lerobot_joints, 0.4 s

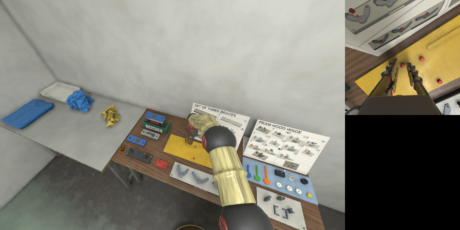R joints -41 50 25 59 0 46 55, 579 487 38, 0 1 -100, -23 -97 -1, 25. Torso joints 285. Base. Camera 42 248 975, 54 41 -74, 61 -79 0
{"j1.pos": -41.5, "j2.pos": 49.7, "j3.pos": 25.5, "j4.pos": 58.6, "j5.pos": 0.2, "j6.pos": 45.5, "j7.pos": 54.6, "grip.pos": 19, "t1.pos": 284.5, "forward.pos": 0.0, "left.pos": 0.0, "turn_left.pos": 0.0}

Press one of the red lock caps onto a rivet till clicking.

{"j1.pos": -41.6, "j2.pos": 50.6, "j3.pos": 25.6, "j4.pos": 58.2, "j5.pos": -0.1, "j6.pos": 45.1, "j7.pos": 54.9, "grip.pos": 0, "t1.pos": 284.5, "forward.pos": 0.2, "left.pos": 0.1, "turn_left.pos": 0.0}
